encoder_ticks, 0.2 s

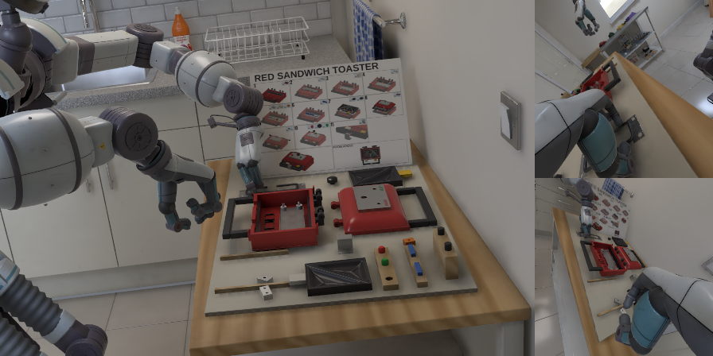R joints 97 93 -71 133 90 -51 -2, 516 -342 181, 0 -1 -100, 75 67 0, 3, tips 24 41 134, 27 75 135, 9 54 93. L joints 102 68 -96 115 103 -43 -56, 594 224 11, 13 -2 -99, -3 100 -2, 20, tips 24 -29 133, 25 -85 135, 9 -54 89. Torso joints 434. Base. Camera 740 -1639 754, -6 93 -35, 99 2 -11
3148,3109,1235,3563,3076,1471,2023,3,24,41,134,27,75,135,9,54,93,3213,2820,961,3355,3219,1559,1411,20,24,-29,133,25,-85,135,9,-54,89,434,0,0,2048

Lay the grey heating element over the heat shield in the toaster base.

3148,3109,1235,3563,3076,1471,2023,3,25,41,134,26,76,135,9,54,92,3215,2820,953,3373,3172,1581,1504,5,24,-32,132,25,-82,134,9,-54,85,434,0,0,2048
